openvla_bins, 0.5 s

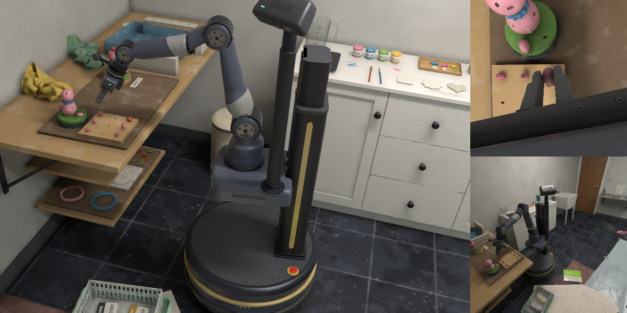R -503 -216 1996, -54 69 48, -1 -57 82, 18. Base. Camera 1095, 5 -82 -57

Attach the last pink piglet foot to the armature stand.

75 138 140 130 106 113 33 128 128 128
